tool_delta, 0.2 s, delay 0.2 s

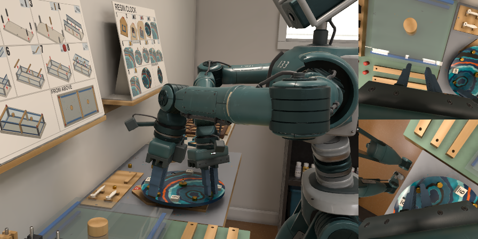R 99 429 992, 11 98 -17, -85 0 -52, 13. L -44 341 802, -20 98 5, 25 0 97, 35. Base. Camera 482, 1 22 97, 100 -2 0

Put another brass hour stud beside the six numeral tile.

R499500504500500500512 L500500500 B500500500
